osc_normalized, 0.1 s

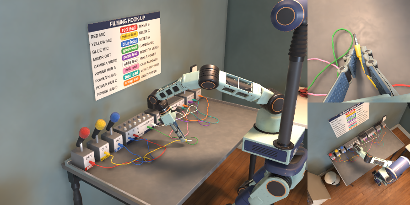R 442 166 49, -44 -25 -86, -50 87 0, 13. Base. Camera -370 1453 899, 57 -73 -39, -79 -61 -3

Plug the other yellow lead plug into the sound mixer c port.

[0.046, 0.032, 0.061, 0.005, -0.001, 0.201, 1.00, 0.000, 0.000, 0.000]
